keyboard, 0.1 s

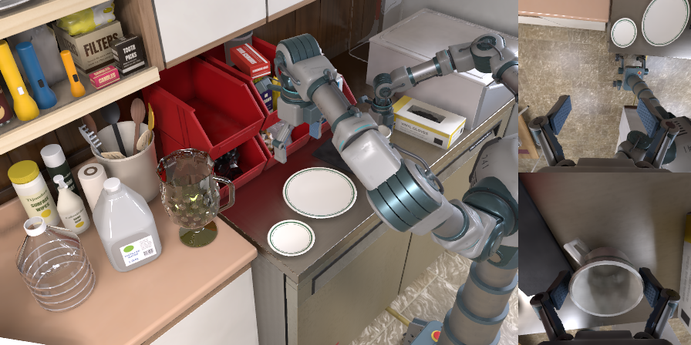R 359 1124 1414, 0 100 -1, 83 0 56, 96. L 48 678 835, 0 100 0, 71 0 70, 96. Base. Camera 1158, -3 66 75, 100 5 0

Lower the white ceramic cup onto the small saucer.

R> x28
